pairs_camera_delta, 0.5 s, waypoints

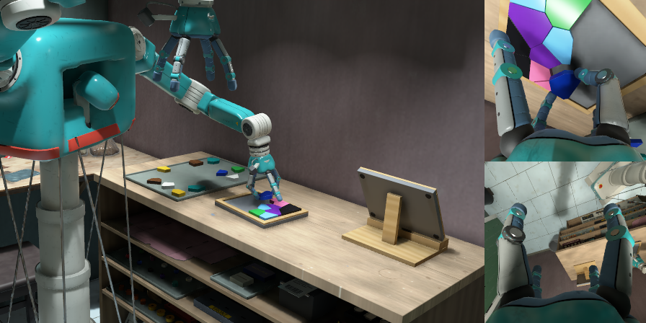R -85 -144 1084, -5 96 28, 36 -25 90, 126, tips 0 -73 123, 72 0 123, 0 72 123, -72 0 123. L 70 98 1890, 13 95 29, -88 25 -41, 42, tips 0 27 123, 89 0 115, 0 -29 123, -83 0 118. Base. Camera 676, 5 -96 -28

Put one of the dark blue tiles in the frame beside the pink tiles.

R: position x=+0 y=+0 z=+0 middle middle_x=+0 middle_y=+0 middle_z=+0 | L: position x=-1 y=+9 z=+2 rotation rx=+1.0 ry=-0.7 rz=-0.7 grip=-15 thumb thumb_x=+0 thumb_y=-6 thumb_z=-2 index index_x=+0 index_y=+0 index_z=+0 middle middle_x=+0 middle_y=+8 middle_z=-2 ring ring_x=+0 ring_y=+0 ring_z=+0 | base forward=+0 left=+0 turn_left=+0.0
